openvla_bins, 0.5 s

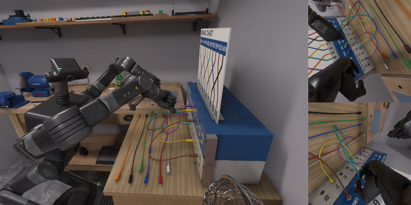R 103 45 750, 80 60 0, 11 -13 99, 1, tips 18 35 107, 18 57 109, 7 46 62, -10 43 56, -22 42 51. L 20 -88 974, 63 26 73, -49 -59 64, 12, tips 17 -28 106, 17 -66 108, 7 -44 74, -10 -40 66, -21 -39 60. Base. Camera 513, -4 -91 -41

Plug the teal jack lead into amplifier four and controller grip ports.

154 139 133 151 124 124 0 128 122 132 127 133 132 128 128 128 128 128 128 128 128 128 128 128 128 128 128 128 32 128 128 128 128 128 128 128 128 128 128 128 128 128 128 128 128 128 128
